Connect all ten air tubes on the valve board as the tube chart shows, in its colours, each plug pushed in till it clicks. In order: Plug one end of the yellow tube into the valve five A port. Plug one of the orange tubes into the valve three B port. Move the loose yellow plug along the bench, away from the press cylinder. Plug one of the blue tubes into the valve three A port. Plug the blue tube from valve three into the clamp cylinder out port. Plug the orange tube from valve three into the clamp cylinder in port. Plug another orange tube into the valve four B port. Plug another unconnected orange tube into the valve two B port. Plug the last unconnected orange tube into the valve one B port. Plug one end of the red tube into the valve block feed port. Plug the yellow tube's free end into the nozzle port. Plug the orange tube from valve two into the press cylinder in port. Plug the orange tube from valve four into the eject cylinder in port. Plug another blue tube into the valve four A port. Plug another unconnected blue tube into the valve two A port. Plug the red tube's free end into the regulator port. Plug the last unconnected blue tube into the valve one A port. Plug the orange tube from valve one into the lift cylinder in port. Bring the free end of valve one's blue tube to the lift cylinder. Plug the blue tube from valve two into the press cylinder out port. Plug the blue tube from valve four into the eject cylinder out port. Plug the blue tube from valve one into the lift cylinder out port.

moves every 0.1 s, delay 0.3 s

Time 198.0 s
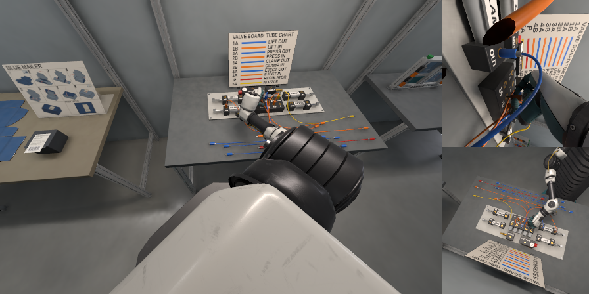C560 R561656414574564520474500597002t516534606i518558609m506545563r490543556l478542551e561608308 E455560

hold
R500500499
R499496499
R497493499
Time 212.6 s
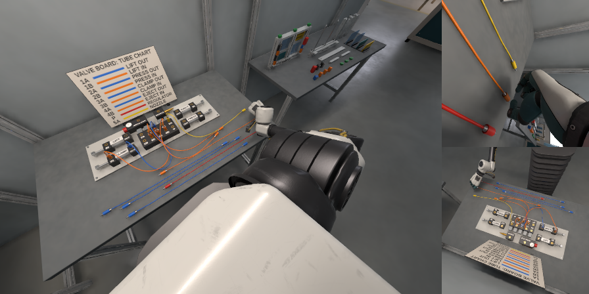C560 R555665397550579535442500582009t518530607i518565607m506543574r490540566l479539559e585594299 E455560

R501514500
R500514499
R499511499
R499508499
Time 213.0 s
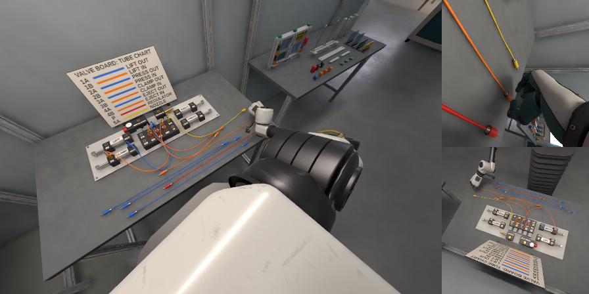C560 R555668397551579535443500582009t518530607i518565607m506543574r490540566l479539559e582598297 E455560

hold
hold
hold
Rt500504500i501495501
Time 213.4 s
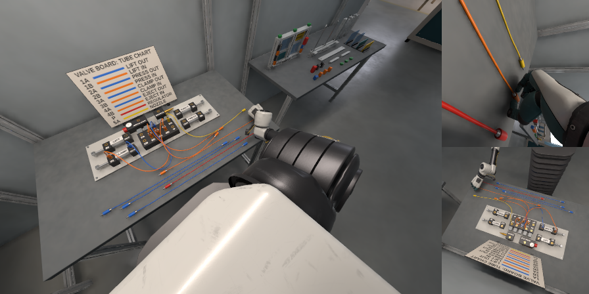C560 R555672397551579535443500582009t518530606i518565607m506543574r490540566l479539559e580601296 E455560

R499500500
Rt500504500i501495500
Ri500495500
Rt500502500i500495500
Rt500498499i500499499
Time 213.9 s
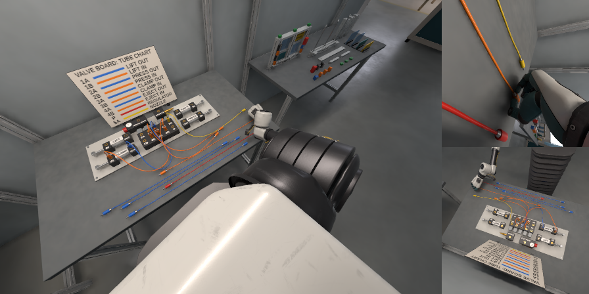C560 R555672398551579535443500582004t518533607i518561608m506543574r490540566l479539559e580602296 E455560

Rt501501498i501497498m500500498r500500497l500500498
Rm500500497l501500497
Rt501504499m500500497r500500497
Rt500503499i500497499m500500497r500500497l501501497
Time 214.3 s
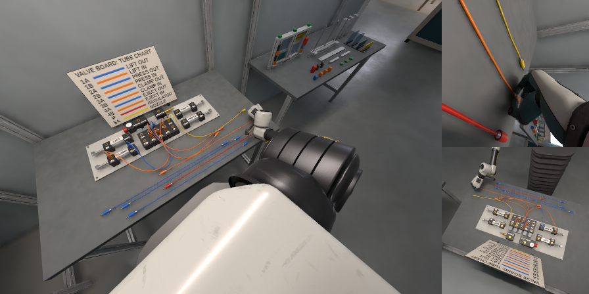C560 R555672398550579535443500582004t517532606i518559607m507543574r490540566l479539559e580602296 E455560

Ri500496499m500500497r500500497
Rm500500497r500500497l500500498
Rm500500497r500500497l500500498
hold
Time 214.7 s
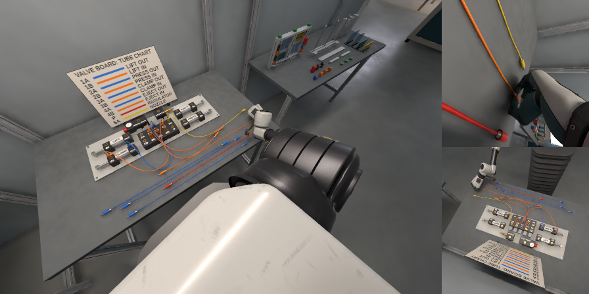C560 R555672397550579535443500582002t518534606i518559607m507544569r490540561l479540555e580602296 E455560

Rm500500497r500501498l500501499
R500499499t500504498i501495498m500501498
R500495499501499498500t501509496i502490495m500501499r500502500
R499489499501498495500t501514493i503486492r499502499
R499480500503495492500t501510495i502489494m500500499l500501499
R497471499504493489500t500506497i501493497m500501498r500501498
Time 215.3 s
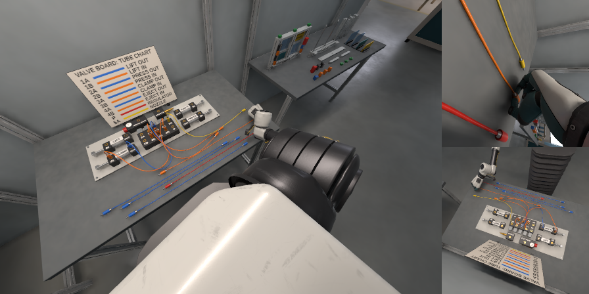C560 R555672397550579535443500582002t518534606i518559608m507544565r490541558l479540553e580601296 E455560

R491464496504492487500r500501498l500501498
R481459492504491486500
R467463486504492492500t500507497i501492496
R455470481502493500500t501509496i502491495
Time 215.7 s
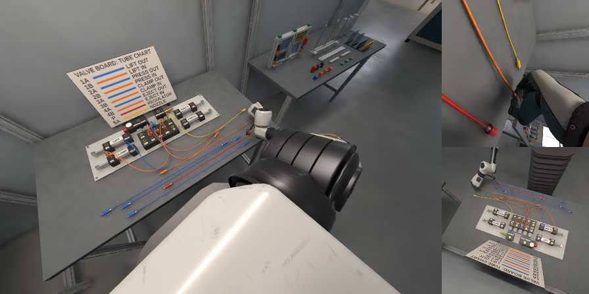C560 R555664397556571542438504578003t518534606i518558608m507545564r490543557l478541552e585595297 E455560

R448478477500496508500t501510495i502490494
R445482477498499513500t500506497i501493496m500500499
R445485476496501517500
R445486477494502519500
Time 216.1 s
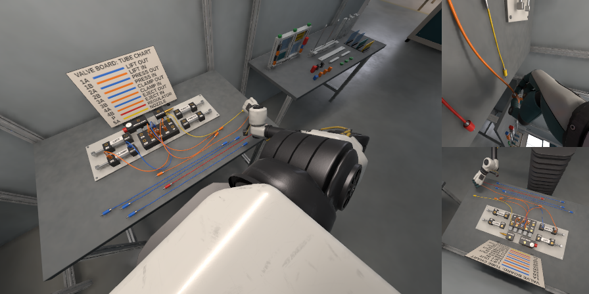C560 R542651392556565550430505571003t518534606i518558608m507545563r490543556l478542551e586593298 E455560

R447489478492503519500
R449490479491504519500
R450491479490504519500
R451492479488503518500
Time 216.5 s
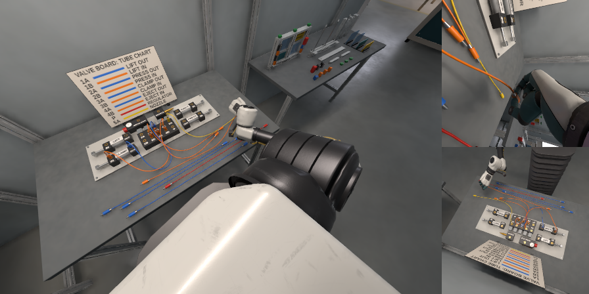C560 R521646383541579546431493572003t517534606i518558608m507545562r490543556l478542551e578605292 E455560

R450493479486502517500
R449493479485502516500
R447492478484501515500t501507497
R446492477483499513500t501506497
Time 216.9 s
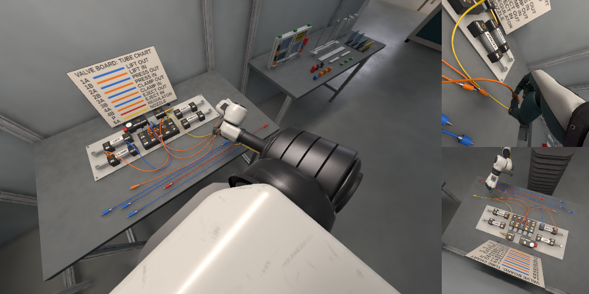C560 R501644374521592532437488577003t517534606i518558608m507545562r490543556l478542551e563617289 E455560

R445492476482496511500
R445492476482494510500t501508496i502492495
R444492475482492509500t500509495i502490494
R444493475482490508500t500511494i502489493
